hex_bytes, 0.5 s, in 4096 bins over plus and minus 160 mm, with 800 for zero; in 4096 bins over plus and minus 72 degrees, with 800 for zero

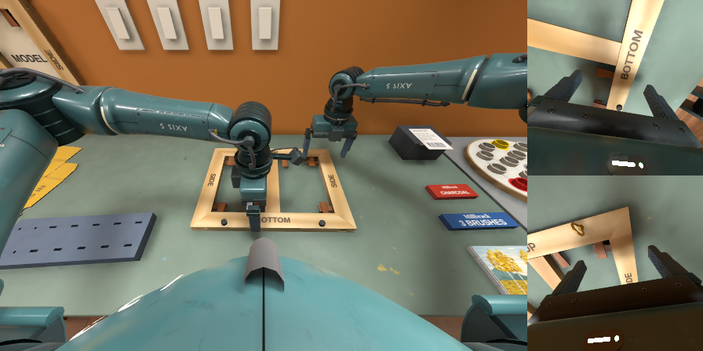R 192 361 432, 0 100 0, 100 0 -2, 110. L -17 357 238, 1 100 -1, -2 -1 -100, 110. Base. Head 0 47. Camera 1218, 0 73 68, 100 0 0

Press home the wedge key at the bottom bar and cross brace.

8008008008008008000008108008F980A7B180D000800800800800800
